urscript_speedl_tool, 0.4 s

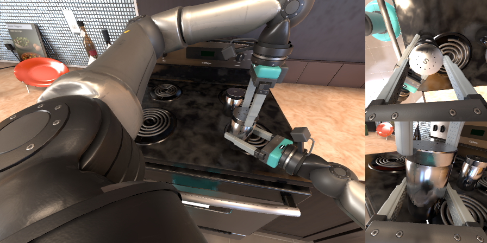R 170 323 312, -60 17 78, 79 -1 61, 64. L 178 244 304, 1 100 -1, 22 1 98, 67. Camera 1324, 0 67 74, 100 0 0

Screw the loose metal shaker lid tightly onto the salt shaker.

speedl(in_tool([-0.002, -0.001, 0.000, 0.00, 0.00, 0.00]), a=5) # right
rq_move(83) # right
speedl(in_tool([0.002, -0.002, 0.002, 0.00, 0.01, 2.08]), a=5) # left
rq_move(83) # left
